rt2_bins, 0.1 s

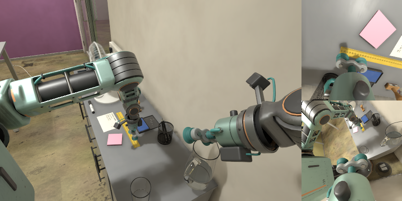R 487 -40 1277, -22 67 -71, 89 -15 -42, 40. L 509 385 857, 1 1 -100, 0 100 1, 40. Camera 282 -209 1541, 39 71 -59, 89 -46 3

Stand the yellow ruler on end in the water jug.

0 128 128 128 128 128 128 0 129 128 128 127 128 128 0
